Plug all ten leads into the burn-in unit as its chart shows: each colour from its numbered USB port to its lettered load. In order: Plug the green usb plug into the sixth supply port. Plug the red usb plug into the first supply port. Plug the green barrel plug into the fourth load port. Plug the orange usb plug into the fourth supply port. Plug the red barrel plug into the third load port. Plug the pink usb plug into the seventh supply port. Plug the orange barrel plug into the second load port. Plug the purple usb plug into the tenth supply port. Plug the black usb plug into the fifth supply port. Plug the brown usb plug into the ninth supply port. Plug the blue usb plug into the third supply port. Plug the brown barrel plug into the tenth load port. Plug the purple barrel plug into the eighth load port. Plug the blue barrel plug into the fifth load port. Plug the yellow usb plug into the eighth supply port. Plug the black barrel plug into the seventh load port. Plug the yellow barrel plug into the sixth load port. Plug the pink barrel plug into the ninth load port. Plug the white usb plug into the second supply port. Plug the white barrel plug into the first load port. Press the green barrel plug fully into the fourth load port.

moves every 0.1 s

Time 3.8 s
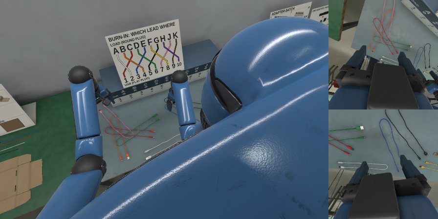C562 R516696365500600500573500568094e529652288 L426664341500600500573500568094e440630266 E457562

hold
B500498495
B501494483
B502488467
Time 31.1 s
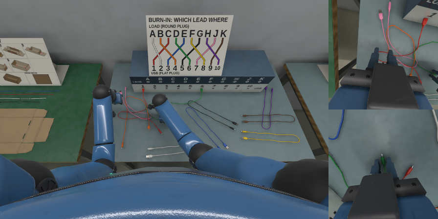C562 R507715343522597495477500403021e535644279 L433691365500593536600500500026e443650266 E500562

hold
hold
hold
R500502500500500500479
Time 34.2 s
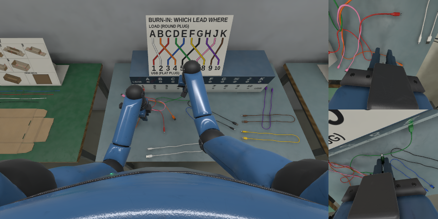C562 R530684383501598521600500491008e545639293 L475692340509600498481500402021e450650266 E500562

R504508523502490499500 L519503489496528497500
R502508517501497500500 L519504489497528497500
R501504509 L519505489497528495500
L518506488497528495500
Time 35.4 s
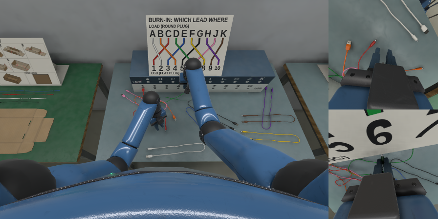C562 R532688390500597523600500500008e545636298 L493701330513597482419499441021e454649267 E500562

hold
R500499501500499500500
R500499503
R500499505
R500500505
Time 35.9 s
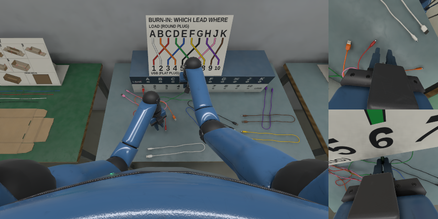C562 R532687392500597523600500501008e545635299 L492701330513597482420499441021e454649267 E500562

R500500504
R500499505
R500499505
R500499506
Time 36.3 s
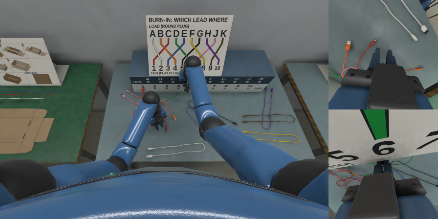C562 R532687394500597522600500501008e545634302 L493701330513597482420499441021e454649268 E500562

R500500507
R500500508
R500500509
R500500510
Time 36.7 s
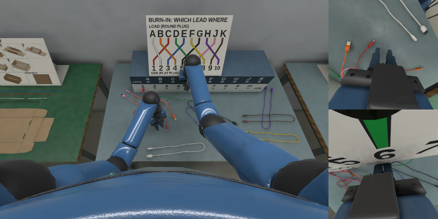C562 R531687396500598522600500501008e544632304 L493701331513597482420500441021e454649268 E500562

hold
R500500504
R500500501
R500499499
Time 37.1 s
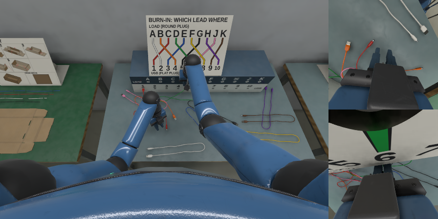C562 R531687396500598522600500501008e544633304 L493701331513597482420499441021e454649268 E500562

R500499497
R500499497
hold
hold
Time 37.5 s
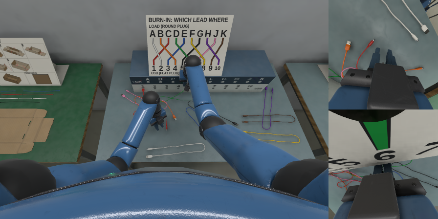C562 R532687394500597523600500501008e545633302 L493701330513597481420499441021e454649267 E500562

R500499499500500500500
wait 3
R500499499
hold
hold
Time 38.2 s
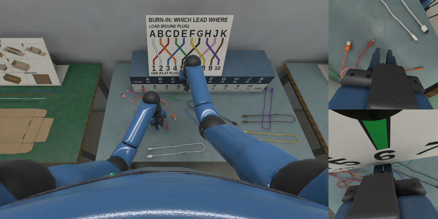C562 R531687395500597523600500501008e545633302 L493701330513597482420499441021e454649267 E500562

hold
R500499499500500500514
R500499499500500500512
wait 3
R500500500
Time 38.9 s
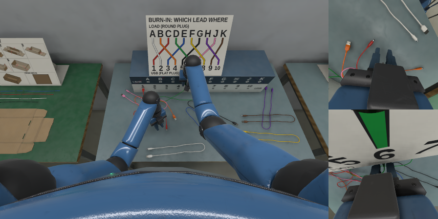C562 R531687395500597523600500501020e545633302 L492701330513597482420499441021e454649267 E500562

R500500500 L500500500500500500505
R500494494 L501495505499502499500
R500486484 L503487512498504499500
R500483472 L505485520497508497500
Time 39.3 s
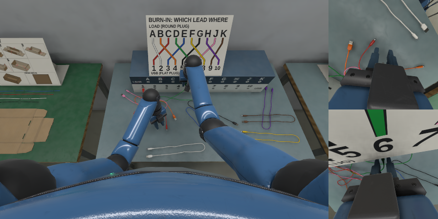C562 R532684391500597523600500501020e545635299 L493699333513597480418499443026e455648271 E500562

R501484461 L506490525495513495500
R501488454 L505494524494514495500
R500491451499500500500 L504496520495511496500
R500494455 L503498513498506497500
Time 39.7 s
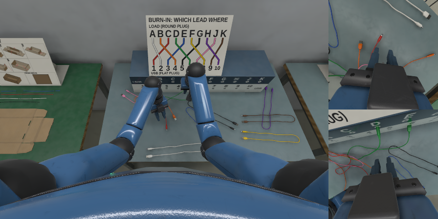C562 R532679375500597524600500501020e547644284 L495696342515594470409501458026e459642285 E500562

R500496460
R500498467 L500499500
R500499475 L500499499500500500500
R500499485
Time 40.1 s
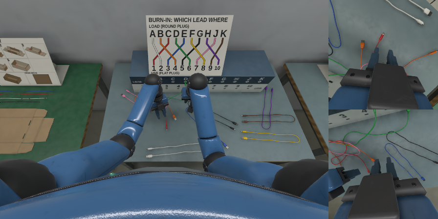C562 R532677358500597523600500501020e548649272 L496695344516594469408503461026e460642287 E500562

R500500494
hold
hold
hold
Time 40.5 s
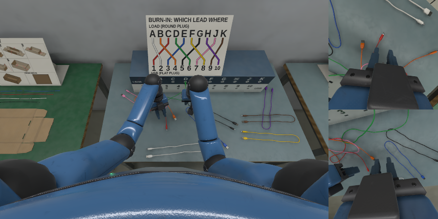C562 R532677356500597523600500501020e548649270 L496696344516594469408502461026e460642287 E500562

B503494500
B510482500
B517469500
B521462500
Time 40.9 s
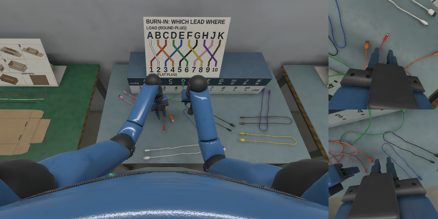C562 R533677357501597523600499501020e551649272 L497695345517594469408503461026e462642289 E500562

B520463500
B516472500
B508486500
hold
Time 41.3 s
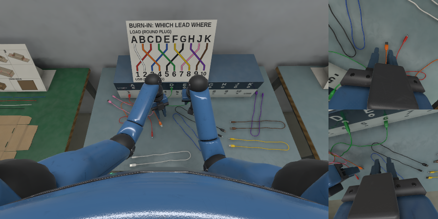C562 R530678356499598522600501501020e545649268 L494696343515594468408501461026e456641285 E500562

hold
hold
hold
hold
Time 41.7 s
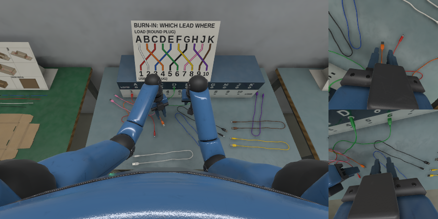C562 R533677357500597523600500501020e550649271 L497695345516594469408503461026e461642288 E500562

hold
hold
hold
hold
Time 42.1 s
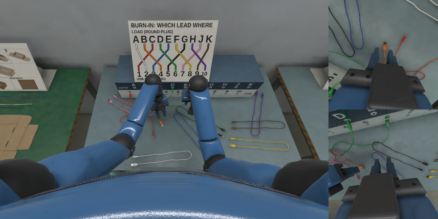C562 R532677356500597523600500501020e548649270 L496696344516594469408502461026e459642287 E500562

L498511499506498504500
L498523499513495508500
L498528498517493510500
L497528498518493510500
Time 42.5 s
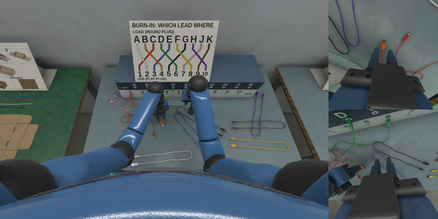C562 R532677356500597523600500501020e548649270 L495704343508599485411500455026e459645278 E500562

L497525498513495507500
L497521499507497503500
L498516500503499501500
L499512500
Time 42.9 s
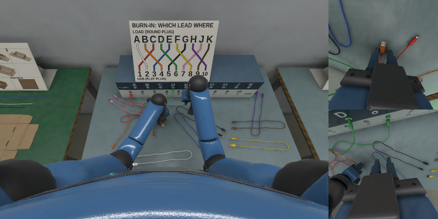C562 R532677357500597523600500501020e549649271 L494713343501600498413500451026e458647273 E500562

L500508500
L501505500500500500474
hold
L500501499
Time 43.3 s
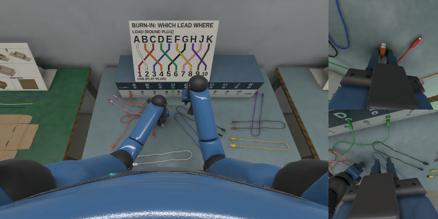C562 R532677357500597523600500501020e548649271 L494715343501600498413500451023e458647273 E500562

hold
L500501500500500500500
hold
hold
hold
